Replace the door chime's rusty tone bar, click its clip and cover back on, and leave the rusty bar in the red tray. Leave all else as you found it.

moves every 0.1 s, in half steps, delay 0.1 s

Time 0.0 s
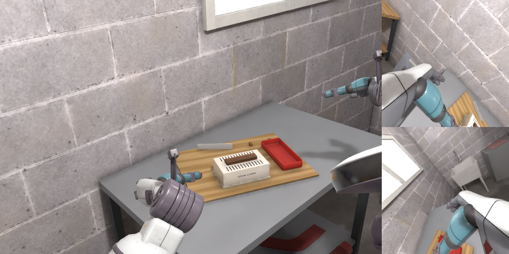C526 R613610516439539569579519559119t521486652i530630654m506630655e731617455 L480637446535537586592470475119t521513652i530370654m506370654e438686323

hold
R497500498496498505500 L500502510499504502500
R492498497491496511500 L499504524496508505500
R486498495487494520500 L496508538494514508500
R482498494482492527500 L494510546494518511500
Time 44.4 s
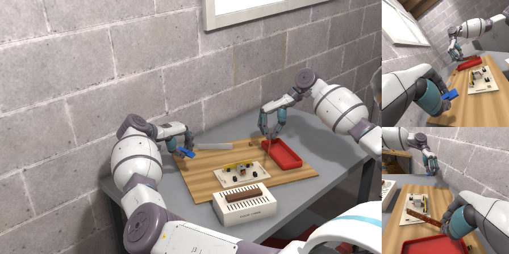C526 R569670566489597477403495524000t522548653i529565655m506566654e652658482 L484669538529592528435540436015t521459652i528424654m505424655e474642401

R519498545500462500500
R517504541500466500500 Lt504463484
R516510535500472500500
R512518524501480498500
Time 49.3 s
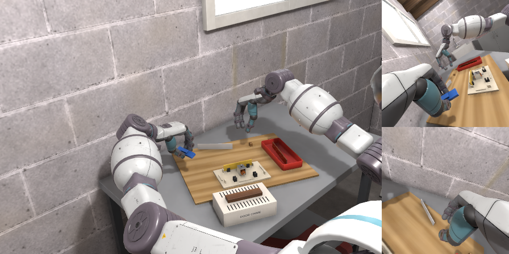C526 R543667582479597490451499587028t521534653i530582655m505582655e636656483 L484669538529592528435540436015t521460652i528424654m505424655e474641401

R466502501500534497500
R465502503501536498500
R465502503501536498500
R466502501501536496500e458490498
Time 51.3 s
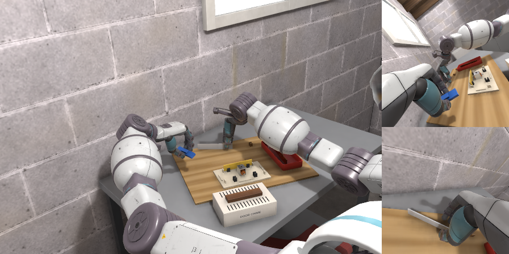C526 R527687586480598502509500600028t521534653i530582655m505582655e616660478 L484669538529592528435540436015t521460652i528424654m505424655e474642401

R500504500
hold
hold
Rt500502500i500497500m500497500
Rt500505500i500494500m500494500
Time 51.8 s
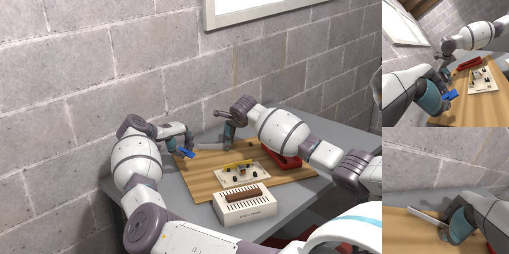C526 R527689586480598502509499600027t521534653i530582655m505582655e616661477 L484669538529592528435540436015t521460652i528424654m505424655e474642401

Ri500494500
Rt500505500i500494500m500494500
Rt500504500i500494500m500494500
Rt500504500i500494500m500494500
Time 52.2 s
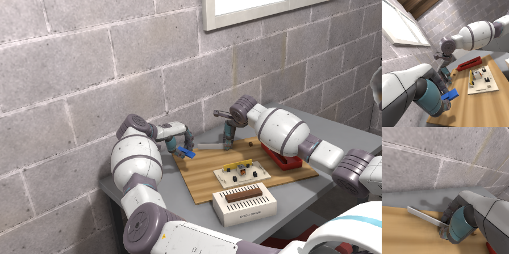C526 R527689586480598502509499600015t521539653i530575655m505575655e616661477 L484669538529592528435540436015t521460652i528424654m505424655e474642401

Rt500504500i500493499m500494499
Rt500504500i500493499m500494499
Rt500505500m500494500
Rt500505500
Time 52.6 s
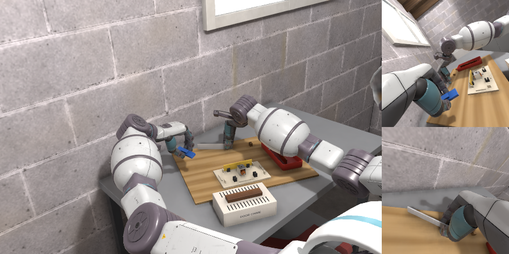C526 R527689586480598502509499600003t521544653i530567654m505567654e616661477 L484669538529592528435540436015t521460652i528424654m505424655e474642401

Rt500501500i499500500m501500500
R500498500t501508497i499495498m501499498
R500494500t502515494i499490496m501496497
R500490500t502520492i500487494m500493496
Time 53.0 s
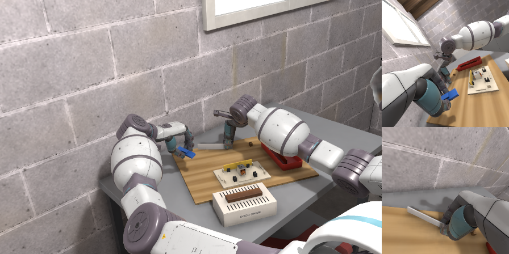C526 R527689586480598502509499600000t521546653i530566654m506566654e616661477 L484669538529592528435540436015t521460652i528424654m505424655e474642401

R500484500
R500472500i499487495
R500456500
R500446500
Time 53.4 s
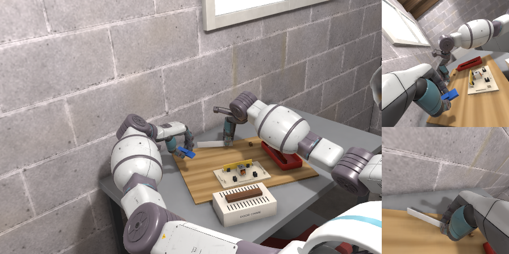C526 R527684586480598502509499600000t522547652i530565654m506565653e616660478 L484669538529592528435540436015t521460652i528424654m505424655e474642401

R500442500e499472514
R499450502
R500462500
R498486499497500500500
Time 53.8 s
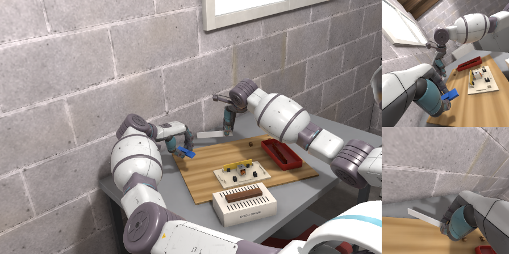C526 R527672586480598503509499600000t521547652i529565654m506565653e616655480 L484668538529592528435540436015t521460652i528424654m505424655e474641401

R500494500
hold
hold
R510498477502496501500
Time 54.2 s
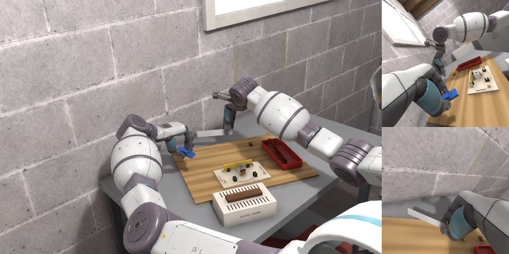C526 R527671586480598502509500600000t521547652i529565654m506565653e615654481 L484669538529592528435540436015t521460652i528424654m505424655e474642401

R522498452503490502500
R535498429504486505500
R542496413504482505500
R543498405502480504500e590556476
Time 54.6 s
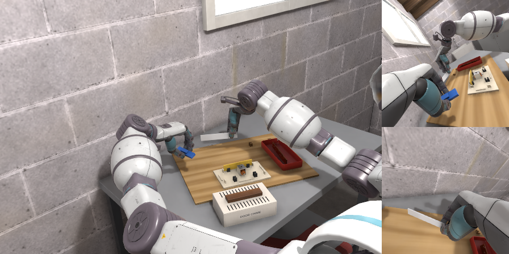C526 R532671574477597503501498600000t521547652i529565654m506565653e624662478 L484669538529592528435540436015t521460652i528424654m505424655e474642401

R545498403502480504500e588548475 Lt503464484m500513494
R543498405502480504500e583544471
R542498403500480503500e579538470
R545498403500480503500e579532470 Lm501512495
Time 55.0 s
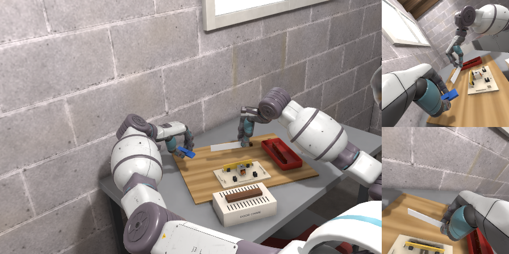C526 R541670553474597503487494599000t521547652i529565654m506565653e644674472 L484669538529592528435540436015t520460652i528424654m504424654e474642401

R543500405502480504500e579530467
R538512415502482504500e573528465
R530526432500484503500
R518536461
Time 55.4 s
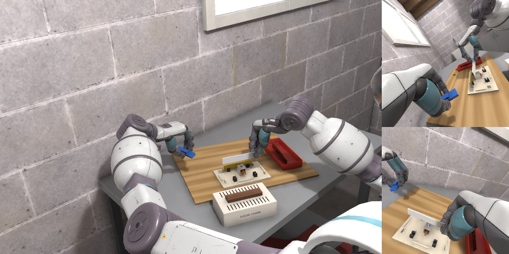C526 R549672534472596502474490596000t521547652i529565654m506565653e660681464 L484668538529592528435540436015t520460652i528424654m504424654e474642401

R507538488
R498526499
R498510499
Rt501518494i500486494m501495498
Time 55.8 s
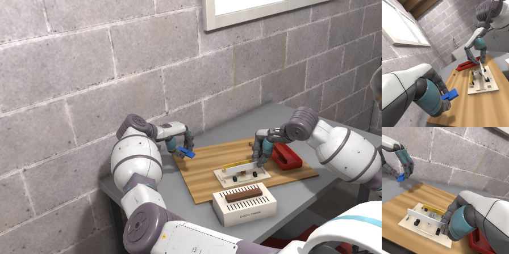C526 R551679531472596501472491595000t521547652i529565654m506565653e666684460 L484669538529592528435540436015t520460652i528424654m504424654e474642401

hold
hold
R503500502501498496500
R505500504500498490500
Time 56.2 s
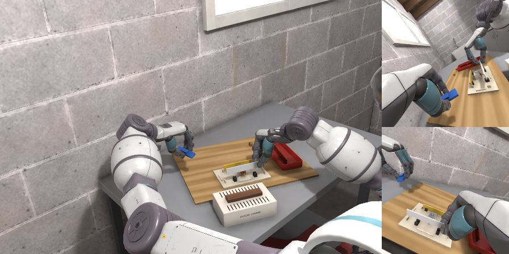C526 R551678531472596500471491595000t521547653i529565654m506565654e666684460 L484669538529592528435540436015t520460652i528424654m504424654e474642401

R503502502501498488500
R502508501503498490500
R502514501
R500516500
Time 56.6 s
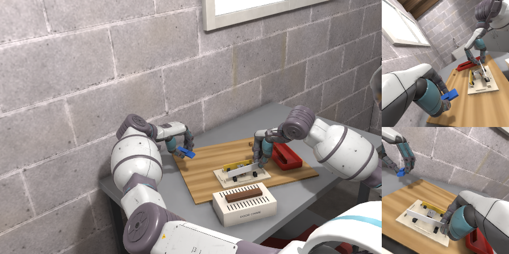C526 R552680532480598502469492595000t521547653i529565654m506565654e665682462 L484669538529592528435540436015t520460652i528424654m504424654e474642401

R495512496
R491506495
R494508498498500506500
R503514500496500512500
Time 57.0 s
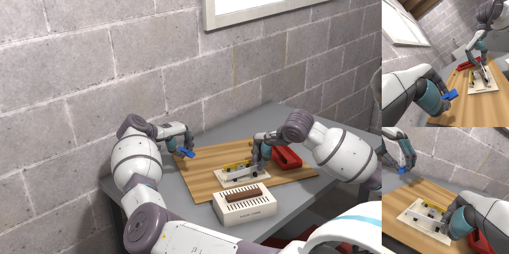C526 R551682531479598501469492595000t521547653i529564654m506565654e665683461 L484669538529592528435540436015t520460652i528424654m504424654e474642401

R509516502496500515500
R509512502497502513500
hold
R500508500499500502500
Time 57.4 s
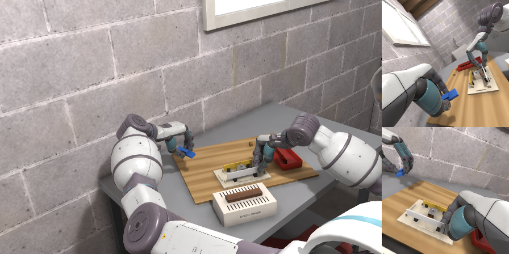C526 R552684531470595499471491595000t521547653i529565654m506565654e668686457 L484668538529592528435540436015t520460652i528424654m504424654e474642401

hold
hold
R500494500
R500482500
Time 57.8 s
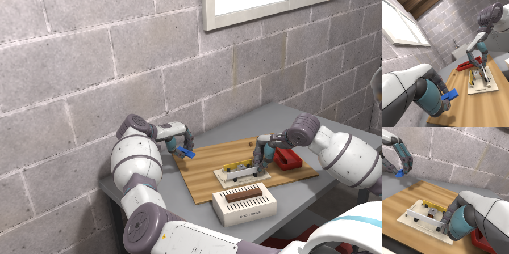C526 R552684531470595499471492595000t521547653i529565654m506565654e668686457 L484669538529592528435540436015t520460652i528424654m504424654e474642401

R500472500
R500472500
R500482500
hold
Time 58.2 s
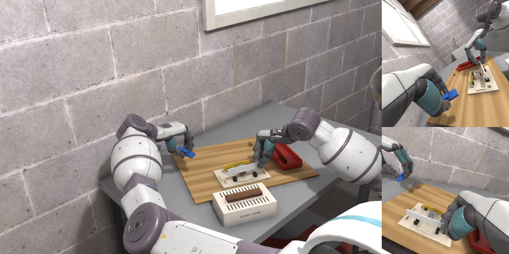C526 R552679531470595499471492595000t521547653i529564654m506565654e667685459 L484669538529592528435540436015t520460652i528424654m504424654e474642401

hold
R497500500499502494500
R496500499501504488500
R494498498502506484500
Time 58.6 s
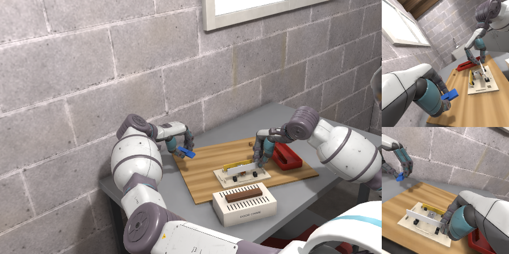C526 R552679531473596499471493596000t521547653i529564654m506565654e666684460 L484669538529592528435540436015t520460652i528424654m504424654e474642401

R494498498502508481500
R496498499502506484500
R497498500501504488500 Lt503464485i501527488
R499504502
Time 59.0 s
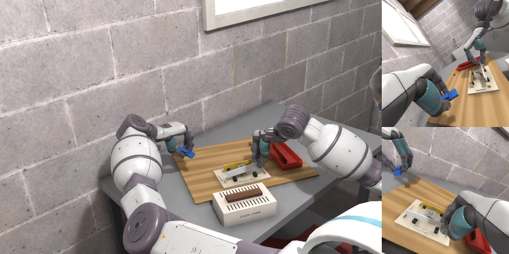C526 R551679531484599502475494597000t521547653i529564654m506565654e661682463 L484669538529592528435540436015t520460652i528424654m504424654e474642401

R498510499
R500516497 Li504528488
R498516499500500500500
R496510499
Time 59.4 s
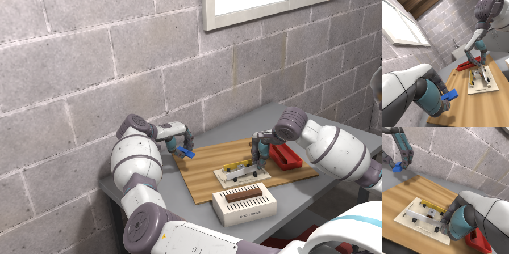C526 R551681531486599502476495597000t521547653i529564654m506565654e660682463 L484669538529592528435540436015t519460653i531425654m504423655e474642401

R491504498 Li496519492
R496508499498500506500e506502495 Lt508462484i494514494m502515494
R502514501496500512500
R509514502496500515500 Lt510462484i497518492
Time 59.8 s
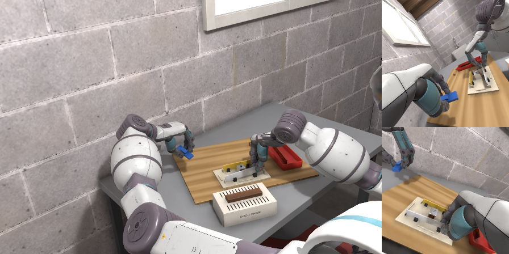C526 R550684531484599501476495597000t521547653i529564654m506566654e660683463 L484669538529592528435540436015t515460652i532426654m504422655e474642401

R507512501497500513500 Lt510463485i497521491
R504506501
hold
Lt510463485i499523491
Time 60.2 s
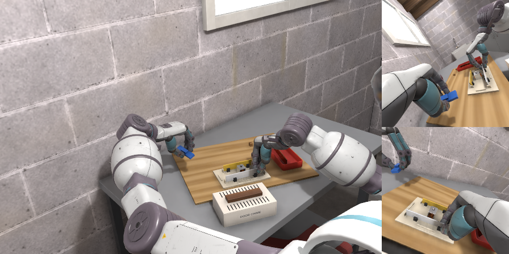C526 R550686531477597499476495597000t521547653i529564654m506566654e664685459 L484669538529592528435540436015t516460652i530425654m504422655e474642401

hold
Rt502515495i500488495m500496498
Rt502512496i500491496m500497499 Lt510463485i497522491
R500500500t501509497i500493497
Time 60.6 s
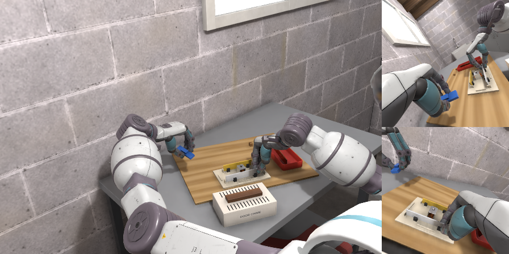C526 R551686531477597499476495597000t521547653i530564654m506566654e664685459 L484669538529592528435540436015t518460652i533426654m504422655e474642401

Rt501507498i500495498m500498499
Rt501505498i500496498
Rt501505499i500496499 Lt510462484
R500500500t500504499
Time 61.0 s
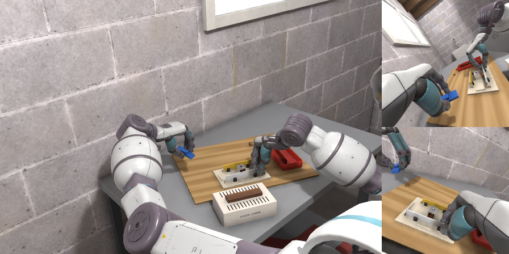C526 R550686531477597499476495597000t521546653i530565654m506566654e664685459 L484669538529592528435540436015t519460653i533425654m504423655e474642401

Rt500503499i500497499m500499499
Rt500501500i500499500m500499500
R500498500t500500499i500501500m500501500
Lt510462484i497523490
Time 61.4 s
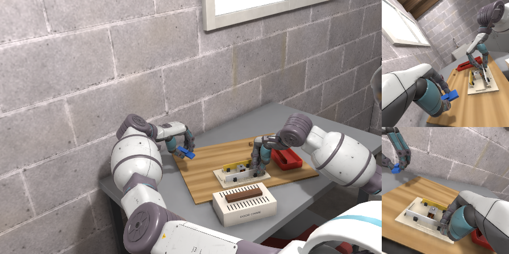C526 R550686531477597499476495597001t521545653i530565655m506566654e664685459 L484669538529592528435540436015t520460653i533425654m504424655e474642401

R500494500t500499500i500501500m500501500 L503500500
R500476500t500499500i500502499m500502500 L521500499498504503500
R500452500t500497500i500503499m500503500 L545500497495510506500
R500430500t500494500i500509500m500509500 L571496497491516511500
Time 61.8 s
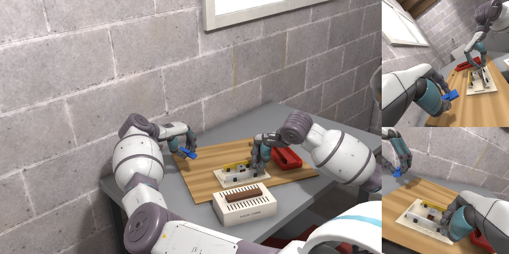C526 R550682531476597500476495597003t521544653i530567654m506568654e663685460 L487669537528592526433538437015t521460653i533425654m504424655e474642401

R500416497t500490500i500513501m500512500 L586498496489522514500
R492420478498500503500t500488501i500514501m500513501 L594498497489524514500e524478531
R481438455495498504500t500488500i500513500m500513500 L596500496489524514500i496524489e527478531
R471468432496498505500t500488500i500512500m500512500 L595498495489524514500
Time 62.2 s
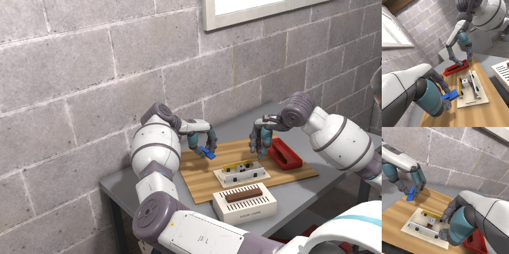C526 R549666528475597498476495597027t521533653i530581655m506581655e659680465 L506669536521596515420526446015t521460653i533424654m504425654e479639406

R465492417495496506500t500488500i500512500m500512500e483516487 L593498494487522513500
R465508412494496508500t500488500i499512500m500511500 L589502493487522513500
R466506413494496508500t500488500i499511500m500511500 L584508496490520513500
R465508412494496508500t501488500i500511500m500511500 L571522497493516509500i499526489m502510495
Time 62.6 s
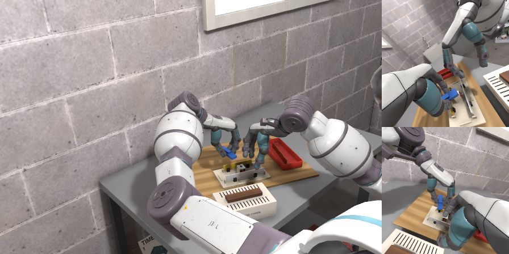C526 R542664510470595495474497597056t521519653i530595655m506595655e654683463 L526669534513599504410513459015t522460653i531423654m504426654e487635414

R463508413494498508500t501488500i500511500m500511500 L552530498494514508500
R466512420494498505500t500488500i500512500m500511500 L530536498
R470516431494496505500t500488500i500512500m500512500 L516532499497504500500m501512494
R481524455t500488500i500511500m500512500 L503520500
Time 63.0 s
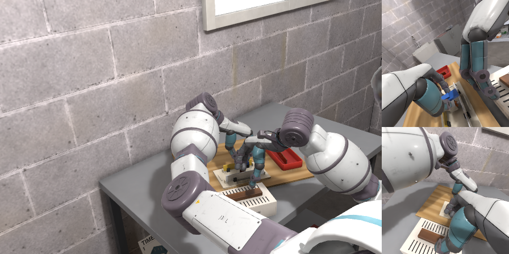C526 R534666491465593491472499596084t521505653i530610655m506609655e649690457 L535676533508600499406507466015t523460653i534424654m505425654e494635419

R493530479t500489500i500511500m500512500 L502506501500500500500
R499520494t500489499i500508500m500511500
Rt500491499i500507500m500511500
Ri500507499m500508500
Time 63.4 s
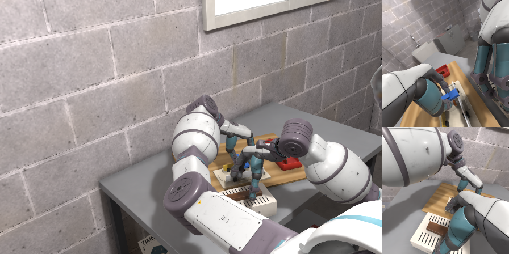C526 R532670487464593489471500596113t521490653i530623655m506624655e648693453 L536678534508600499406507467015t523460653i534424654m505425654e495636419

Ri500506499
hold
hold
hold
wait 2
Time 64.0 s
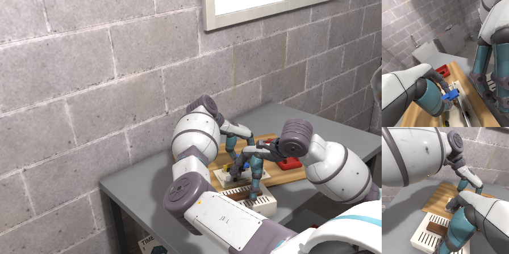C526 R532670487465593489471500596119t521486652i530630654m506630655e648693453 L536678534508600499406507467015t523460653i534424654m505425654e495636419

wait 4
Lt508461483i495527488m501512495
hold
hold
Lt505462483i503526489m501509496
hold
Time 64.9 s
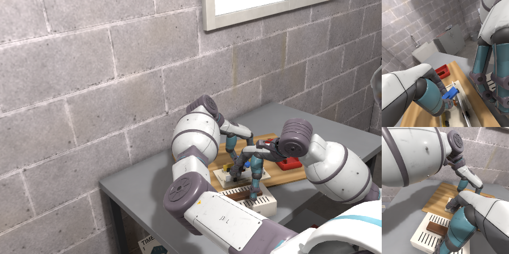C526 R532670487465593489471500596119t521486652i530630654m506630655e648693453 L536678534508600499406507467013t528460653i524424653m505429653e495636419

Lt499463484
hold
Lt497463484i504528489m501507497
hold
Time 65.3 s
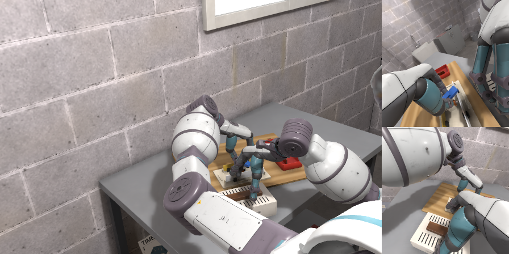C526 R532670487465593489471500596119t521486652i530630654m506630655e648693453 L536678534508600499406507467013t529459653i525423654m505429653e495636419

hold
Lt498463484i498527488m501512494
hold
hold
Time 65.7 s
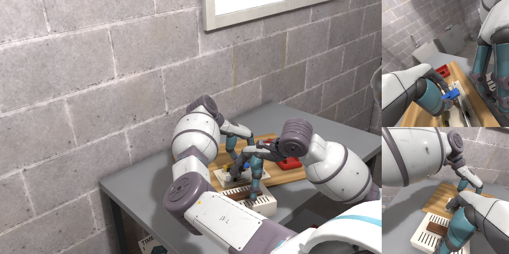C526 R532670487465593489471500596119t521486652i530630654m506630655e648693453 L536678534508600499406507467015t525460653i533424654m506423655e495636419

hold
L500502500t502468487i496521491m500513494
Lt501475491i496517494m500510496
Lt500481494i497512496m500508497
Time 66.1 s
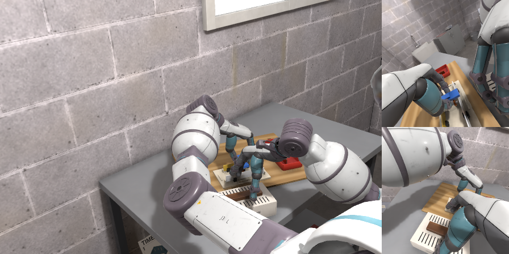C526 R532670487465593489471500596119t521486652i530630654m506630655e648693453 L536678534508600499406507467016t523460653i533425654m506423655e495636419

Lt499485495i499511496m501506497
Lt499487496i499510497m501506498
Lt499488497i499508497m501505498
Lt499489497i500507498
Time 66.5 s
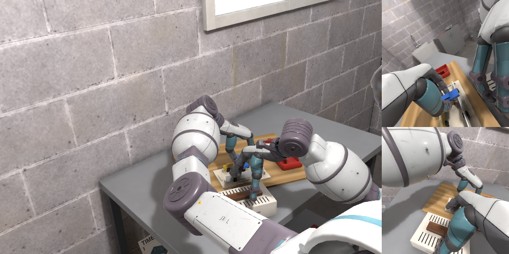C526 R532670487465593489471500596119t521486652i530630654m506630655e648693453 L536678534508600499406507467017t522461653i530425654m505424654e495636419

Lt500490497i500506498
hold
Lt500490498m500504499
Lt500491498i500505499
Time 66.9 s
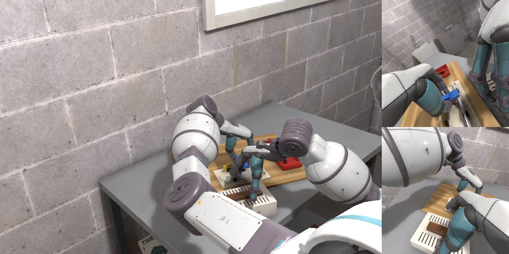C526 R532670487465593489471500596119t521486652i530630654m506630655e648693453 L536678534508600499406507467017t522462653i530425654m506423655e495636419

hold
hold
hold
hold
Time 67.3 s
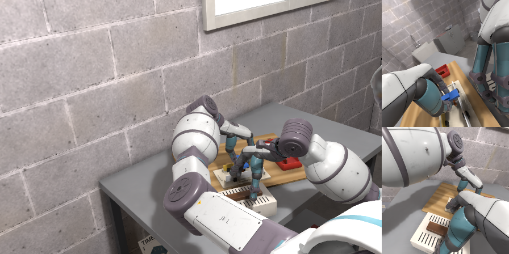C526 R532670487465593489471500596119t521486652i530630654m506630655e648693453 L536678534508600499406507467018t522462653i530425654m506423655e495636419

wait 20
L502504501499504502500
L500506503499506504500
L501506506499506504500
L499508504500506503500
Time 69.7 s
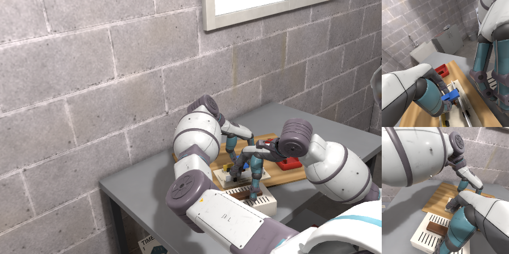C526 R532670487465593489471500596119t521486652i530630654m506630655e648693453 L536679534506600498405505469018t522462653i530425654m506423655e497635421

L500512503499504502500
L500516500
L500516500
L498514499
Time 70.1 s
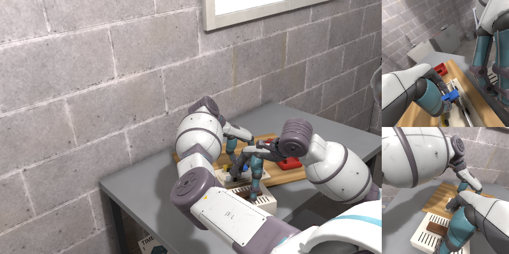C526 R532670487465593489471500596119t521486652i530630654m506630655e648693453 L536682534505600497404504472018t522462653i530425654m506423655e499635422

L500508500
hold
hold
hold
hold
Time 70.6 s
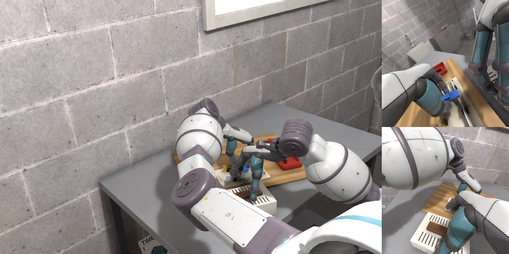C526 R532670487465593489471500596119t521486652i530630654m506630655e648693453 L536683534505600498404504472018t522462653i530425654m506424655e500635422

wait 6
L500504500
L500508500t500481494i499510496m501507497
L500520500t502468488i499518493m501511495
L498532499t503460483i499524490m501514494e500508497
Re505498504 L498540499
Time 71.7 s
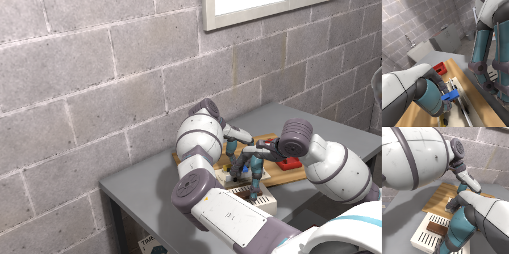C526 R532670487465593489471500596119t521486652i530630654m506630655e648693453 L536683534505600498404504472016t522461653i529425654m506424654e500636422

L499548502t505460482
L499548502t505461483
L499546502
L499532502497500500500
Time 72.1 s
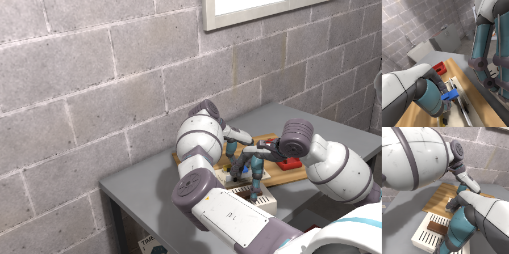C526 R532670486465593489471500596119t521486652i530630654m506630655e649693453 L536684534505600499404505472015t521460652i528425653m506425654e500635422

L499516502
R498502506 L499504502
L500494500
L500492500
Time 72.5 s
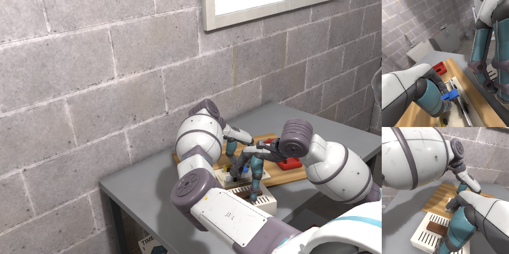C526 R532671487465593489471500596119t521486652i530630654m506630655e649693453 L536684534505600498404504472015t522460653i528425654m506424654e499635422

hold
hold
hold
hold
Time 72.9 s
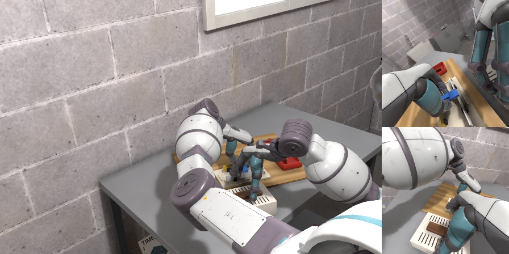C526 R532670487465593489471500596119t521486652i530630654m506630655e649693453 L536683534505600498404504472015t522460653i528425654m506424654e499635422

hold
hold
hold
hold
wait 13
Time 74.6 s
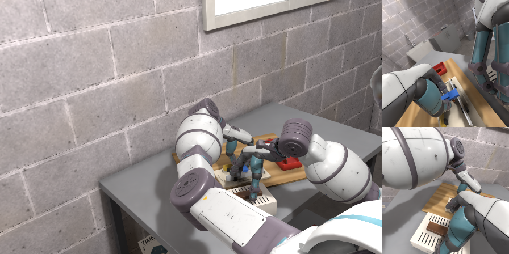C526 R532671487465593489471500596119t521486652i530630654m506630655e649693453 L536683534505600498404504472015t522460653i528425654m506424654e499635422

hold
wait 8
R501504498
R504522498502502501500 L500500500t503467487i502521492m500512495
R505542496 L500502500t502473490i502517494m500510496
